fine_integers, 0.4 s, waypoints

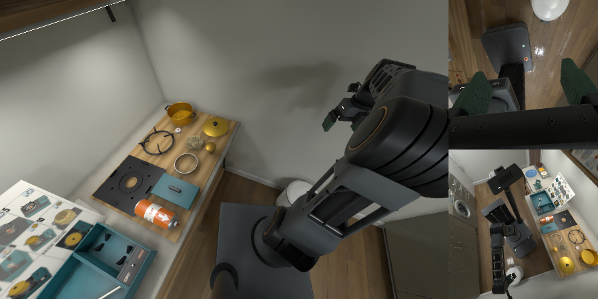R 418 -227 313, 0 0 -100, 0 -100 0, 94. Base. Camera 12 171 715, 57 4 -82, 7 -100 0
41773,-22670,31334,-31415,1,23,9400,0,0,0

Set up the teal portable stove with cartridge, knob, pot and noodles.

41792,-22579,31364,-31417,1,0,9400,979,37,759
